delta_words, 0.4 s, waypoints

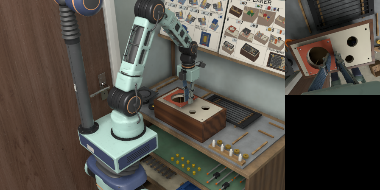R 159 942 1530, 0 100 0, 66 0 -75, 15. Base. Camera 1090, -4 51 86, 100 7 0

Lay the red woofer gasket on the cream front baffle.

R down 9 tipaway 0 close 3 B500500500
